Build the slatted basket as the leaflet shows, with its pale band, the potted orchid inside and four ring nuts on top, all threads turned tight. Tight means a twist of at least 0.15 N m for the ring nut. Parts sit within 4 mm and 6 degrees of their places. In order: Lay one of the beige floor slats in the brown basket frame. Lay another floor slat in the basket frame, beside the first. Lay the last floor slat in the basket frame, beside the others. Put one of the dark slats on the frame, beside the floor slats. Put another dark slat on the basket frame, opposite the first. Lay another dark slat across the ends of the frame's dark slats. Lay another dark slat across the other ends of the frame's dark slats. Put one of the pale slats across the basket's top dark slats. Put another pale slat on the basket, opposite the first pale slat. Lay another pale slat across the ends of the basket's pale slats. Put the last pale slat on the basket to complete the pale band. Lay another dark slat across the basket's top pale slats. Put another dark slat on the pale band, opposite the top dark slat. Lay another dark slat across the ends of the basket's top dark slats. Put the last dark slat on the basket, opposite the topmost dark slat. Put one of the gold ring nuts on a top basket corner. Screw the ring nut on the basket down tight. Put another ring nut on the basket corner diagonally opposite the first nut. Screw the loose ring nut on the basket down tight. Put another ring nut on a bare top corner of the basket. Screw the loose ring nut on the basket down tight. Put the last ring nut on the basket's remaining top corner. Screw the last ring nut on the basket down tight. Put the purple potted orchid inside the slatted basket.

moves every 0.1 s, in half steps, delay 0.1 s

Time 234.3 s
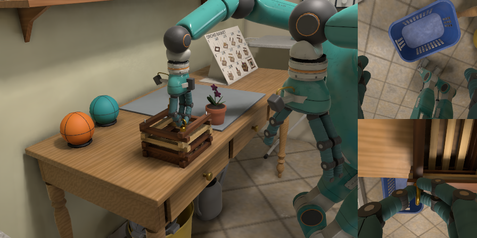C523 R495588459500600500547500588000t500491645i512507645m488507646e545514512 L548573375500600500451500587126t500575645i512426647m488426647e614519339

R498466496500420498500t500497500i500504500m500503500
R501472494500398500500t500496500i500505500m500504500e500496502
R501486494502386500500t500493501i500507501m500507501e498504500
R503496494502380498500t500494501i500506501m500507501e496512502
R503500494500380498500t500495501
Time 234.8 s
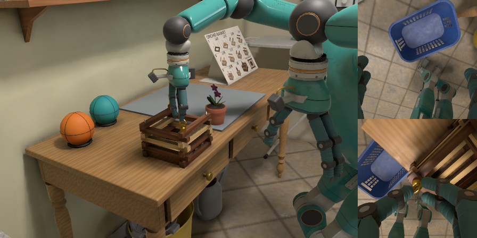C523 R495582458500600500475500597009t500486645i512513646m488513646e545514512 L548573375500600500451500587126t500575645i512426647m488426647e614519339

R505502494500380498500
R506502497502380498500i500502500e498506504
R506500499502380498500m500501500
R506498499500380498500
R506502501500380498500e495508511
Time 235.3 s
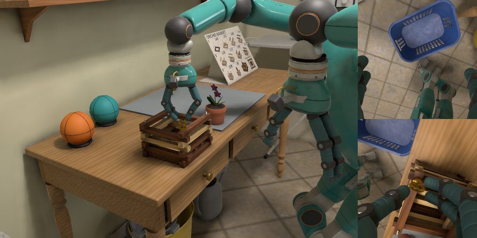C523 R496582456500600500400500509019t500481645i512518646m488518647e543517514 L548573375500600500451500587126t500575645i512426647m488426647e614519339

R504502502500380498500
R506500503500380498500
R506500505502378498500e497506512
R504500504502378498500
R501500506500380498500
